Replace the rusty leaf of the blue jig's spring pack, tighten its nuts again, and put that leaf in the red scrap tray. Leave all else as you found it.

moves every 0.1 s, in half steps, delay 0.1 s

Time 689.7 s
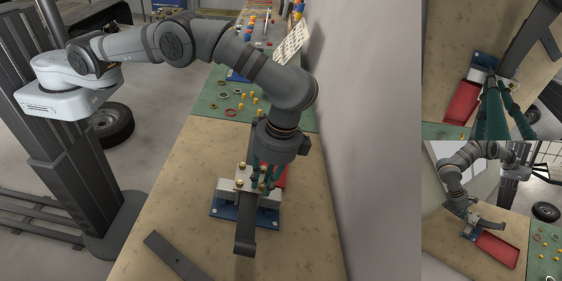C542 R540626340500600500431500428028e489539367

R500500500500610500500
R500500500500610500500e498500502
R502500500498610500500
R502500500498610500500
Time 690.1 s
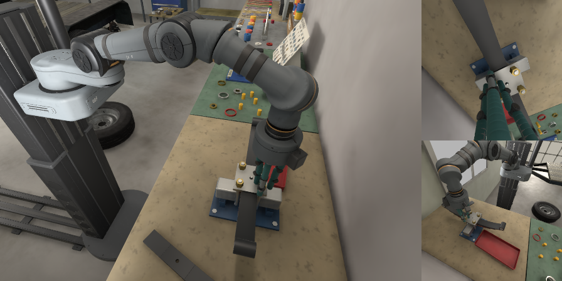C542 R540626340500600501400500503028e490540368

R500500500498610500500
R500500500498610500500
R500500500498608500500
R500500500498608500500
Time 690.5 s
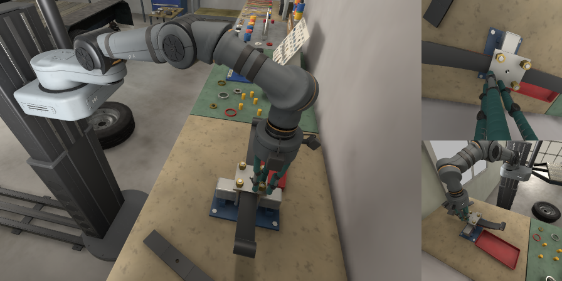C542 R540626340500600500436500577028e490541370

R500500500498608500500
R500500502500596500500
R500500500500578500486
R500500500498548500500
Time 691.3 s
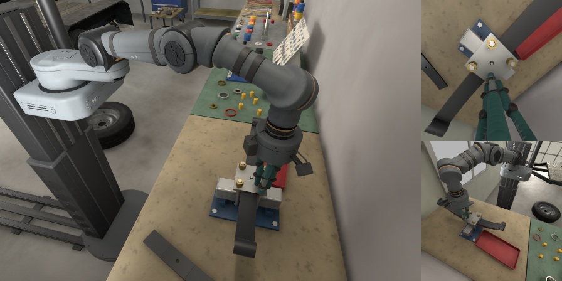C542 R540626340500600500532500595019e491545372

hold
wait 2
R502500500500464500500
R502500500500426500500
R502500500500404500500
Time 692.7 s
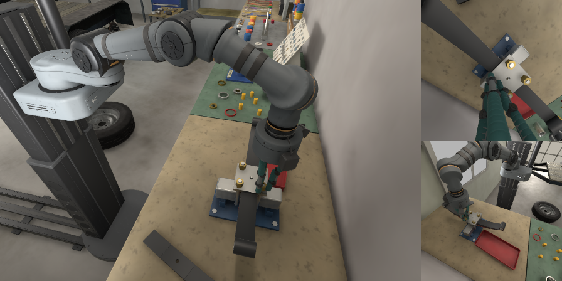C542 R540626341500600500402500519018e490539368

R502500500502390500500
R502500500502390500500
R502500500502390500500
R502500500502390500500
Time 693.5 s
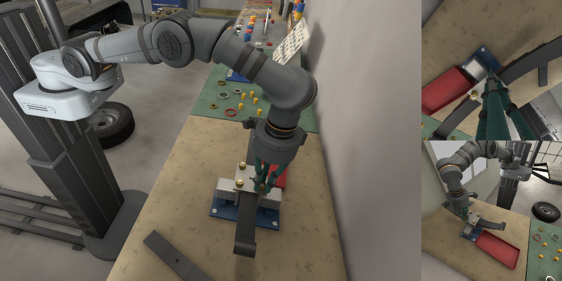C542 R540626341500600500491500400018e488539365

R502500500500390500500
R502500500502388500500
R502500500502390500500
R502500500500392500500
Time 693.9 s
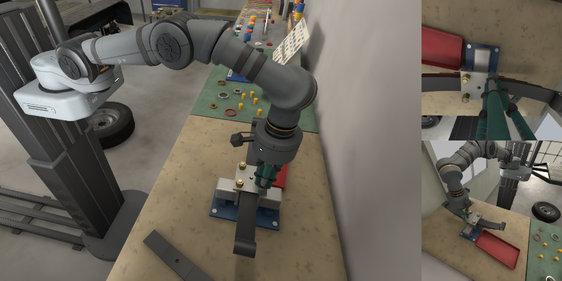C542 R540626341500600500576500435018e488539364

R502500500500392500500
R502500500500400500500
R502500500500418500510
R502500500500456500500
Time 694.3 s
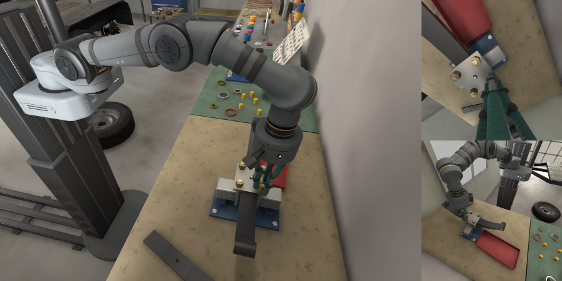C542 R540626341500600500600500506018e487540363

R502500498500496500500
R500500498500534500500
R498500500500564500500
R500500502500588500500
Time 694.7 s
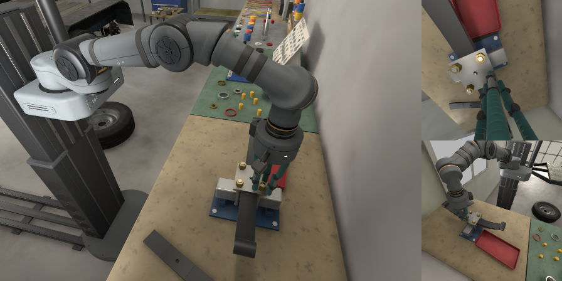C542 R540626340500600500600500500028e487539363

R500500500500602500500
R500500500498608500500
R500500500498610500500
R500500502500610500500
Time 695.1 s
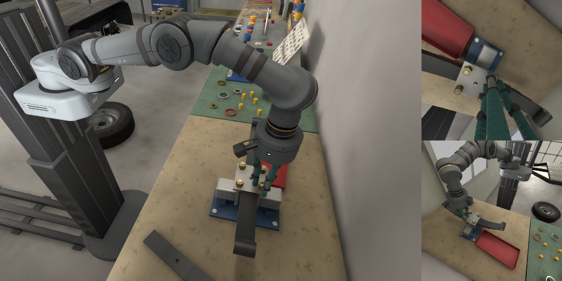C542 R540626340500600500579500438028e488539364

R500500500500610500500
R500500500498610500500
R500500500498610500500
R500500500500610500500
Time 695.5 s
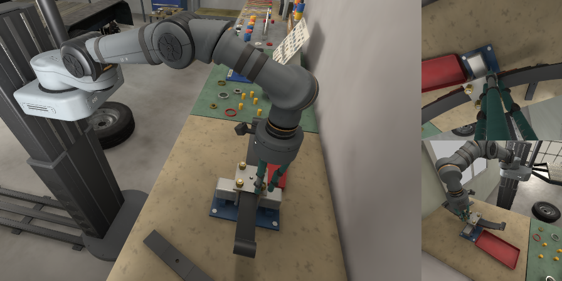C542 R540626341500600500497500400028e489539366

R500500500500610498500
R500500500498610500500
R500500500498610500500
R500500500498610500500
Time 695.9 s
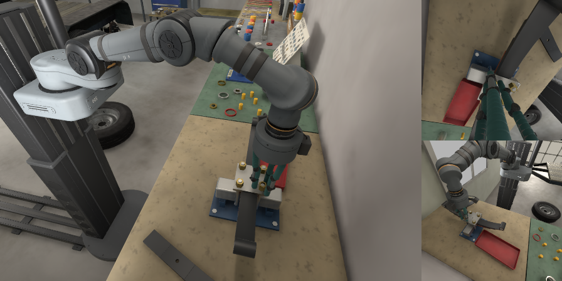C542 R540626340500600500430500428028e489539367

R500500500498610500500
R500500500500608500500
R500500500500608498500e500498502
R502500500498610500500
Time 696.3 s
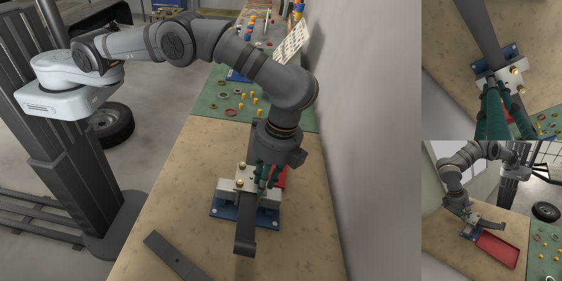C542 R540626341500600501400500503028e490540368

R500500500498610500500
R500500500498610500500
R500500500498610500500
R500500500498608500500
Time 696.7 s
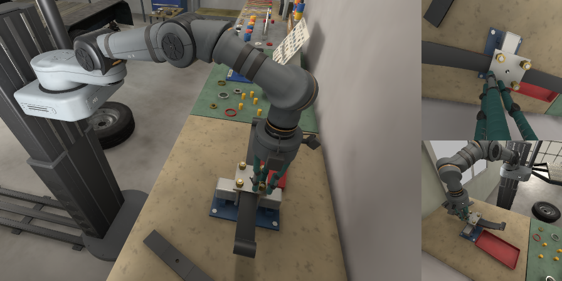C542 R540626340500600500436500577028e490541370

R500500500500608500500
R500500500500596500500
R500500500498576500486
R500500500498548500500
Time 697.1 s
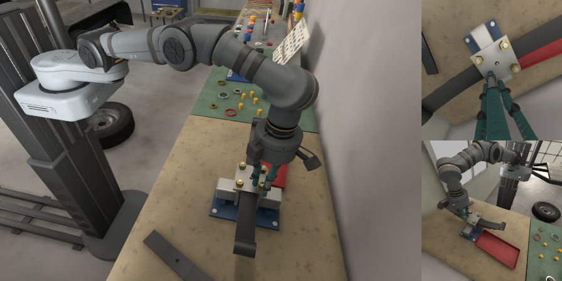C542 R540626340500600500509500600028e490543371

R500500502500522500500
hold
R502500500
hold
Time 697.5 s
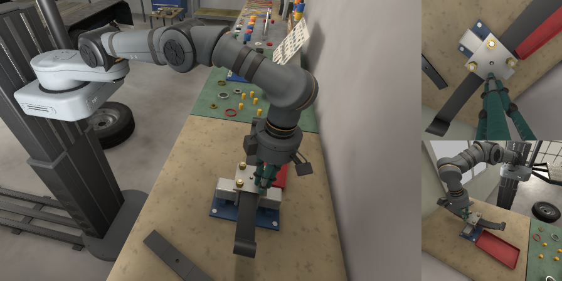C542 R540626340500600500532500595019e490544372

hold
R502500500500472500500
R502500500500440500500
R502500500500416500500
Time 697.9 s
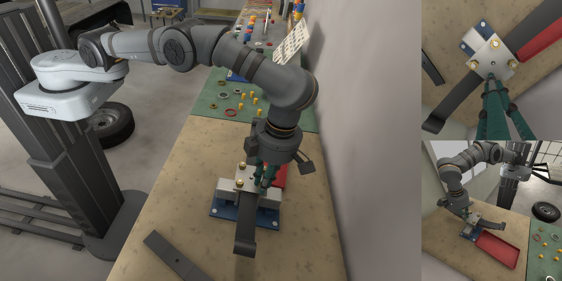C542 R540626340500600500518500598018e490544371

R502500500500398500500
R502500500502392500500
R502500500502390500500
R502500500502388500500
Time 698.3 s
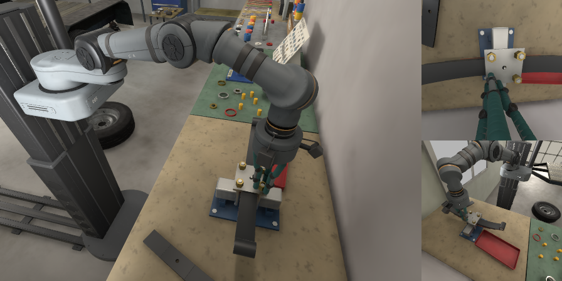C542 R540626340500600500437500577018e490540370

R502500500502390500500
R502500500502390500500
R502500500502390500500
R502500500502390500500
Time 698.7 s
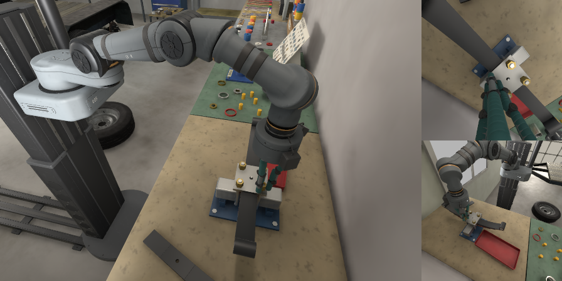C542 R540626341500600500401500515018e490539368

R502500500502390500500
R502500500502390500500
R502500500502390500500
R502500500502390500500
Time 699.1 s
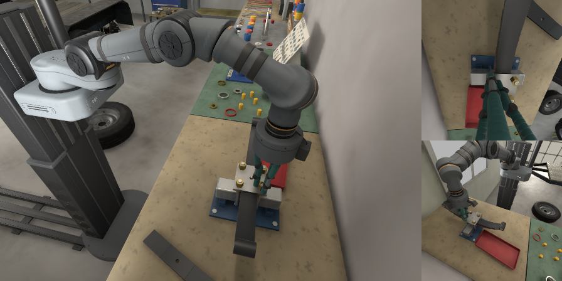C542 R540626341500600500423500436018e489539366

R502500500502390500500
R502500500502390500500
R502500500502390500500
R502500500500390500500
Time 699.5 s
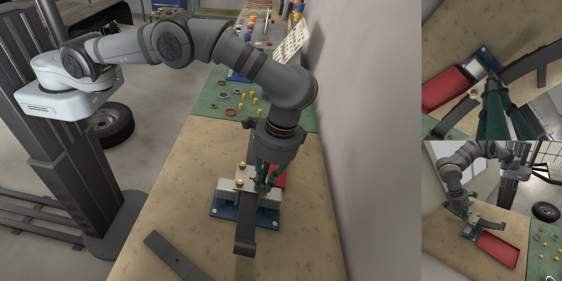C542 R540626341500600500506500400018e488539365

R502500500500390500500
R502500500502390500500
R502500500502390500500
R502500500500390500500
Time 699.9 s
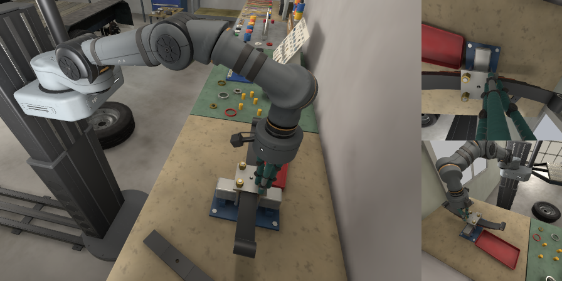C542 R540625341500600500571500429018e488539364

R502500500500392500500
R500500498502410500500
R502500498502430500500
R502498500500462500500
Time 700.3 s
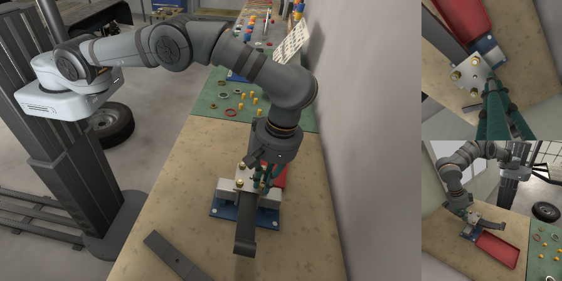C542 R540625340500600500600500495018e487540363

R502494500498488500500
hold
hold
hold
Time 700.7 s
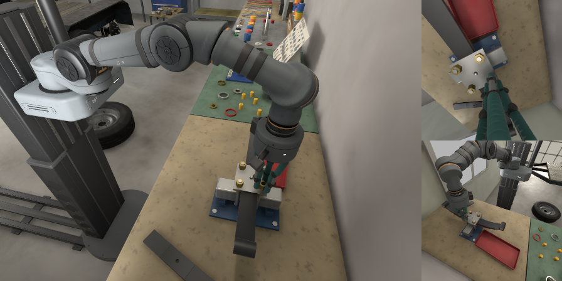C542 R540625340499600500600501506018e487540364

R500486500
R498472498
R491466496
R478468493500504500500
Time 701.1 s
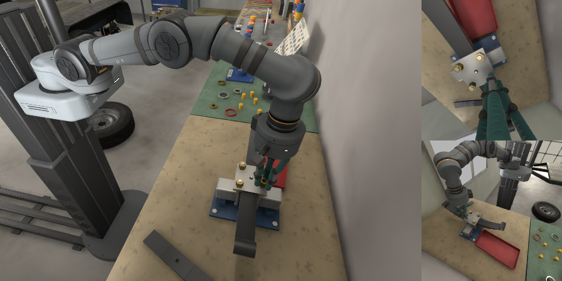C542 R540621340500600500600500506018e487538364

R454476486500514500500
R431488477502524500500
R422498475502530500500
R425506476500530502500
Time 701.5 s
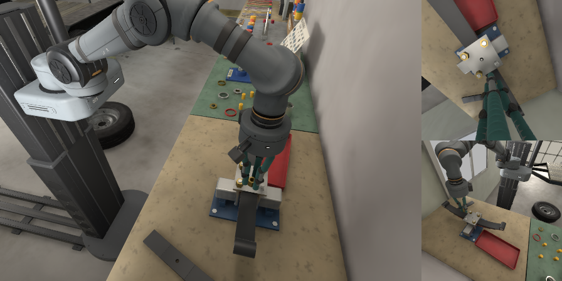C542 R529617336501600500600499493018e479526361

R430524479500532502500
R434542482500532502500
R438554479500534502500
R440556479500534500500
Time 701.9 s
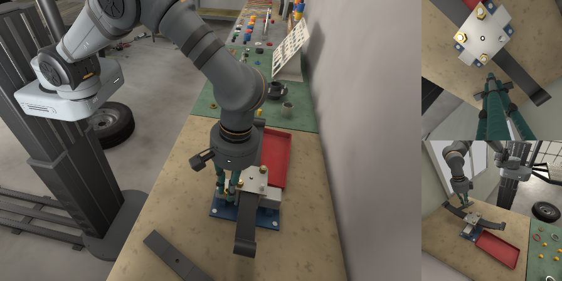C542 R514623332500600500595500469018e470518356

R440558481500534500500
R443558482500534500500
R445560484500534500500
R447562483500534500500
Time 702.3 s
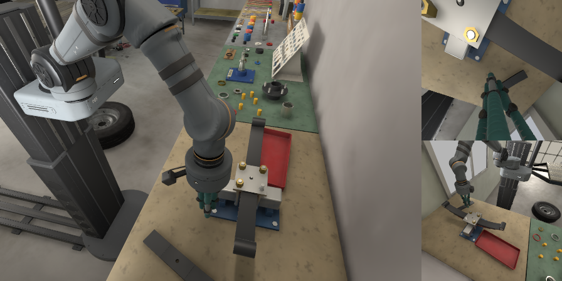C542 R501636328500600500584500445018e467520351

R454568486500534500500
R464572488500532500500
R475566491500526500500
R482558494500518500500
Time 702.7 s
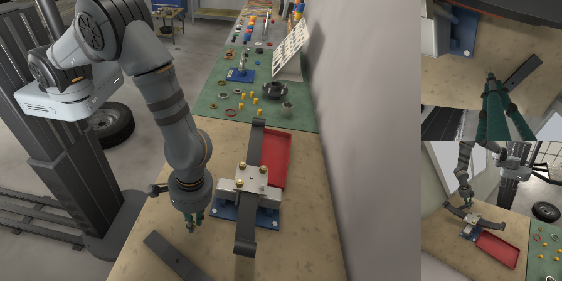C542 R492652325500600500567500426018e466526344

R489542496500510500500
R496528499
R498512500
R500504500
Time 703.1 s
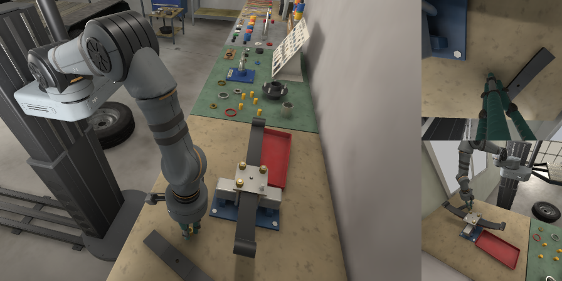C542 R489660324500600501562500422018e468533341

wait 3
R500502500
R500504500498498500500
R502508500
R500510500
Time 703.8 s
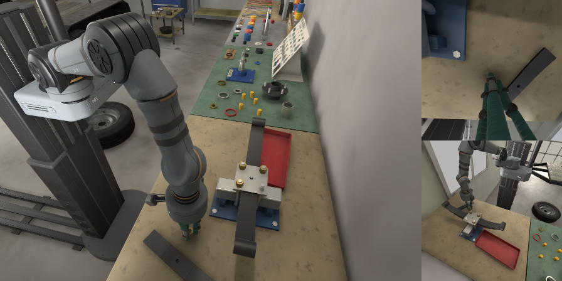C542 R490661324500600500563500422018e469534341

R500510500
R500510500
R500512500
R500500500
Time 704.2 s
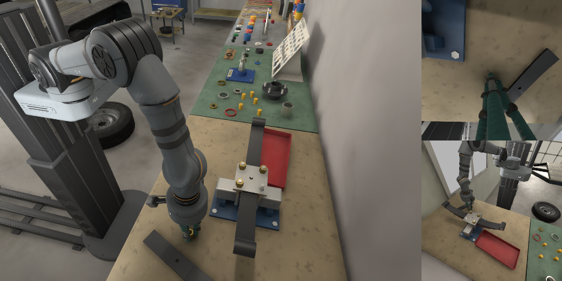C542 R490663324500600500563500422018e469536340

hold
hold
hold
hold
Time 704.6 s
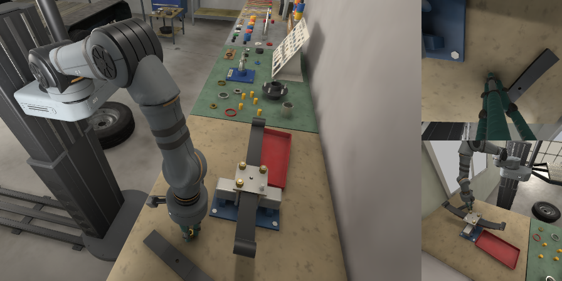C542 R490663324500600500563500422018e469536340

hold
R500500500500500500512
hold
hold
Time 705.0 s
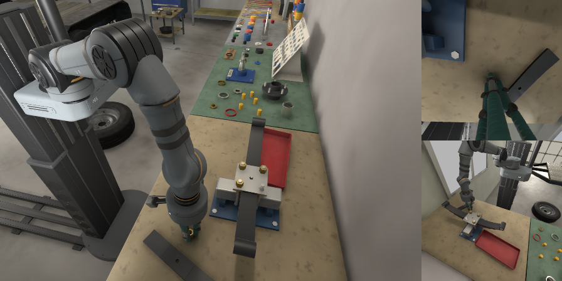C542 R490663324500600499563500422023e469536340

hold
hold
R500488500
R500468500500502500500
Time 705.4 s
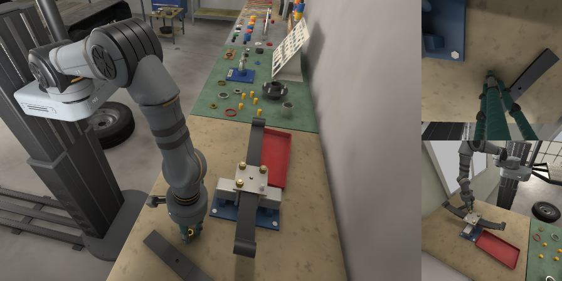C542 R490663324500600499563500422030e469536340

R507444503500526500500
R514428509500558500500
R524426517500584502500
R532432522500602502500
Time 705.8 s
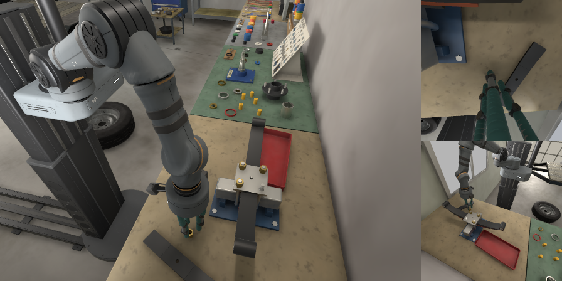C542 R491652325501600499545499411030e467527344

R538438522500610500500
R540440524500612500500
R541440526500610502500
R543442525500610502500
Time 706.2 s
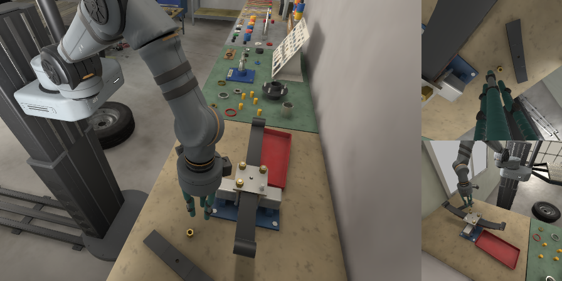C542 R500636330500600500458500409030e468517354

R543442525498610500500
R543442525498610500500
R545448529500610500500
R550456532500610500500
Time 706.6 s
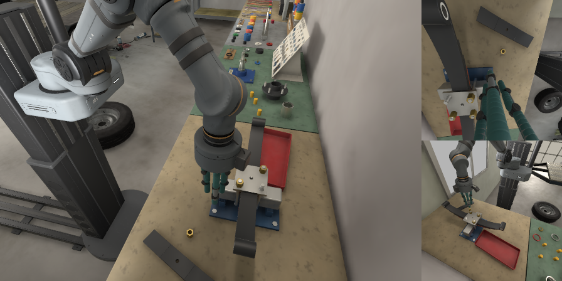C542 R508624335500600500408500461030e470513360

R557470534498610500500
R564486537498610500500
R567498540498610500500
R567500540498610500500
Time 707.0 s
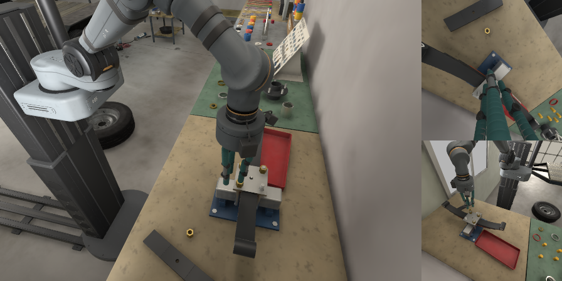C542 R521617343500600500409500542030e476515368

R564500539498610500500
R564500539498610498500
R564506537498600498500
R557516534500582498500
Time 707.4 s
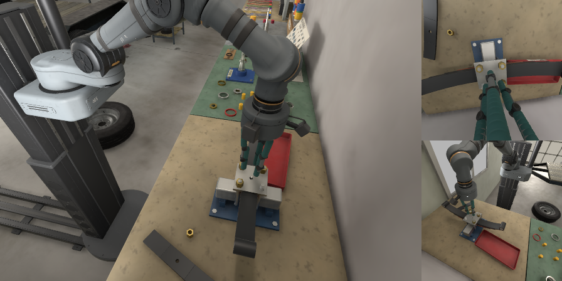C542 R535617351500600500471500596030e485523375

R540528524500556498500
R519538510500530498500
R506538501500512498500
R500530498500504500478
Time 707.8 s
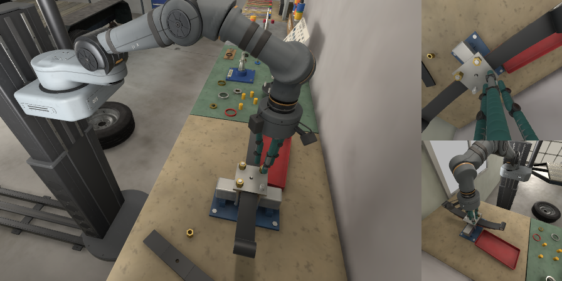C542 R544623357500600500515500599030e491533379

R500518498
R502508500
hold
hold
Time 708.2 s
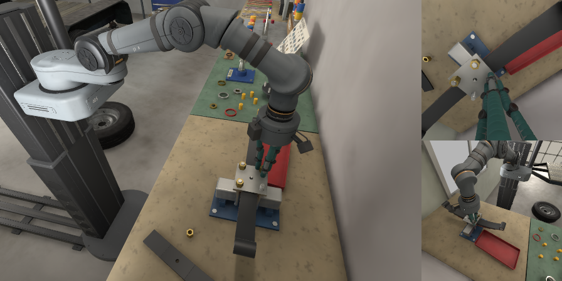C542 R544627357500600500517500598019e492536379

hold
hold
hold
hold
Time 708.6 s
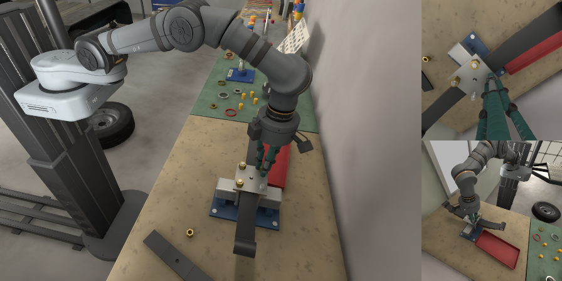C542 R544627357500600500517500599018e492536379

hold
R500498500500466498500
R500498500500432498500
R500498500500408500500
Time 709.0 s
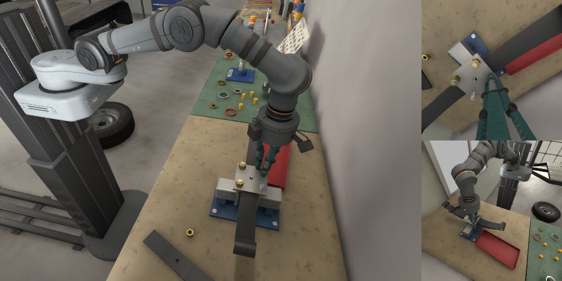C542 R544627357500600500508500600018e492535379

R502498500500394500500
R500498500502390500500
R500498500502390502500
R500498500500390502500
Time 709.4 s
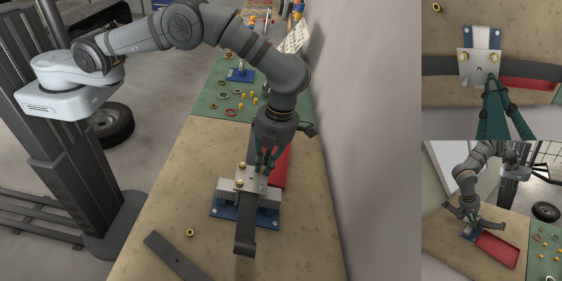C542 R544627357501600500437500578018e492534377

R500498500500390500500
R500498500502390500500
R500498498502390500500
R500498498502390500500
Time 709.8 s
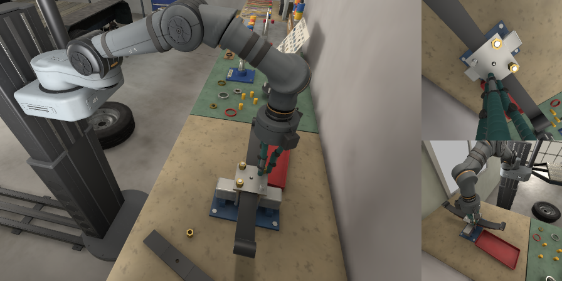C542 R544627357500600500400500505018e491535376

R500498498502390500500
R500498500502390500500
R500498500500390500500
R500498498500390502500
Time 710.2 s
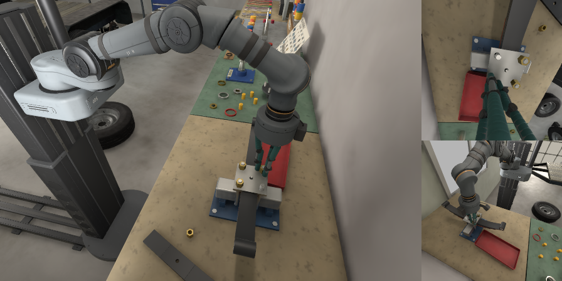C542 R544627357500600500437500422018e490535374

R500498498500390502500
R500498498502390500500
R500498498502390500500
R500498498500390500500
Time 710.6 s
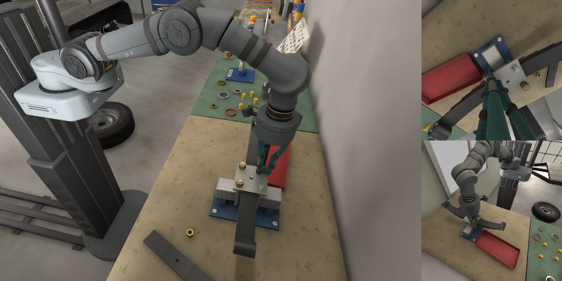C542 R544627357500600500505500400018e490536373

R502498498500390500500
R502498498500390500500
R502498498500390500500
R502498498500390500500
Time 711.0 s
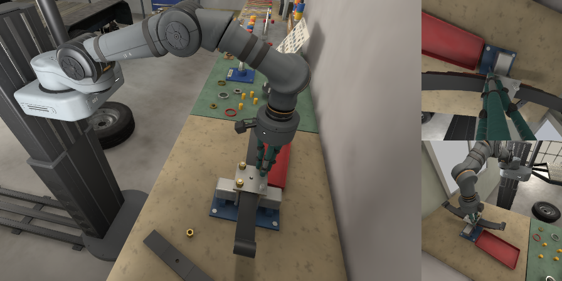C542 R544627357500600500578500437018e490536373

R500498498500392500500
R502498498500404500500
R502498498500422502510
R502498498500458500500
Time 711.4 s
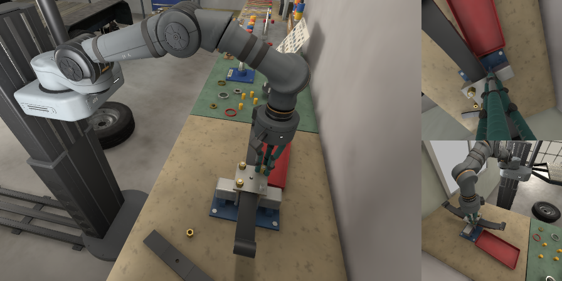C542 R544627357500600500598500518018e490537373

R500500500500496500500
R498502500500534500500e497504497
R498502500500564500500
R500500500500588500500
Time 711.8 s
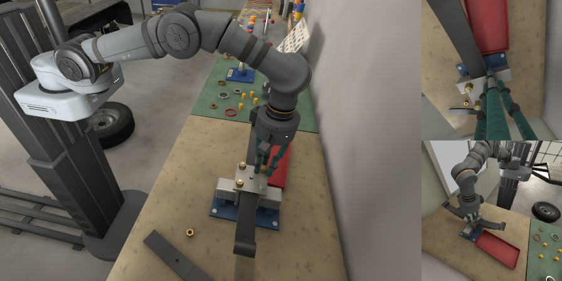C542 R544627356500600500599500512028e489537372

R500500502500604500500
R500500502500608500500
R500500500498610500500
R500500498498610500500
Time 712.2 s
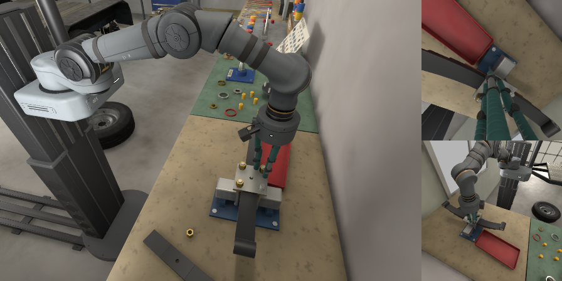C542 R544627357500600500585500447028e490537373

R500500500500610500500
R500500500500610500500
R500500500500608500500
R500500502498608500500
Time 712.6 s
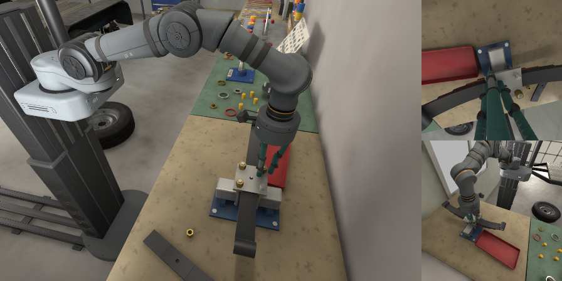C542 R544627356500600500518500402028e490536373

R500500502498610500500
R500500502498610498500
R500500500500610498500e498494498
R500498500500610500500
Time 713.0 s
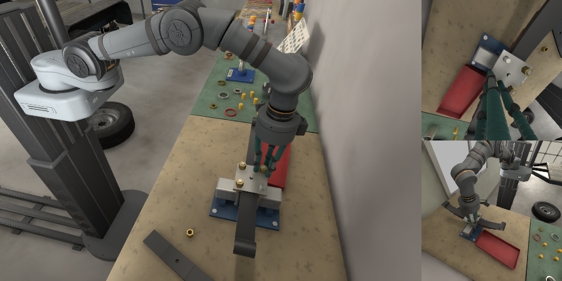C542 R544627357500600500431500427028e491535374

R500500498500610500500
R502500500498610500500
R500500502498610500500
R500500500498610500500
